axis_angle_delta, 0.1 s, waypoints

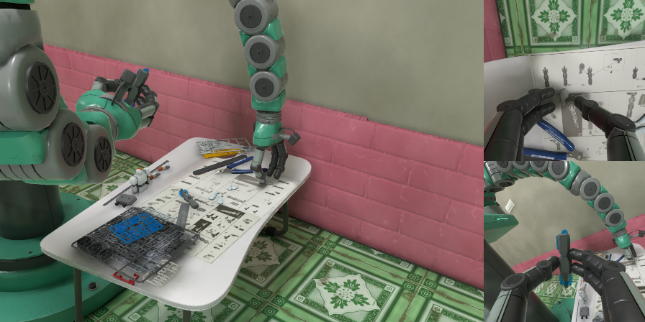R 418 -225 595, -3 100 0, 87 3 -50, 12, tips 0 -15 146, 12 14 147, -12 16 147. L 623 76 293, 2 0 -100, -52 -85 -1, 25, tips 0 22 145, 12 -20 147, -12 -20 146. Camera 705 -923 835, -13 88 -45, 99 15 0

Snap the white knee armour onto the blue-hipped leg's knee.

right position: 0.0 0.0 0.0; rotation: -0.96 -0.28 -0.03 0.4; gripper: 0.0; thumb: 0.0 0.6 -0.2; index: 0.0 -0.5 -0.2; middle: 0.0 -0.7 -0.2
left position: 0.1 0.0 -0.8; rotation: -0.05 -0.30 0.95 0.7; gripper: 2.5; index: 0.0 0.0 0.0; middle: 0.0 0.0 0.0
